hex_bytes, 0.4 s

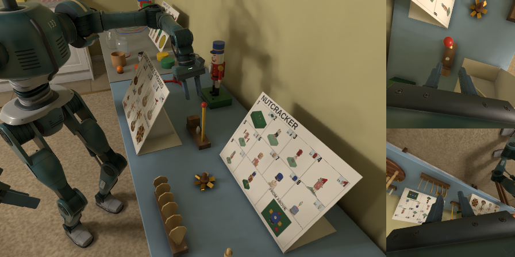R -342 438 316, 40 84 36, -86 22 45, 33. L 3 496 839, 19 96 -20, -91 10 -39, 37. Base. Camera 1474, 0 62 79, 100 0 0

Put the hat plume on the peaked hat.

800800800800800800B255997F4C467DAA995F2A8D800800800
